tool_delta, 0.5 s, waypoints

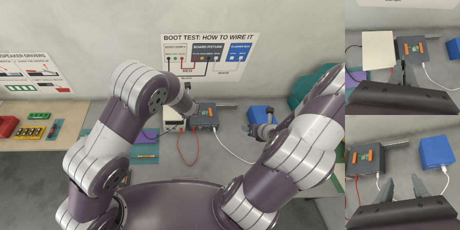R 372 676 409, -3 78 63, 100 0 5, 49. L 82 618 471, 19 83 53, 96 -4 -27, 10. Base. Head -3 54. Camera 844, 0 81 58, 100 0 0

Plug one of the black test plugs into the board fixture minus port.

R500500500 L421600565515505476490 B500500500 E501500
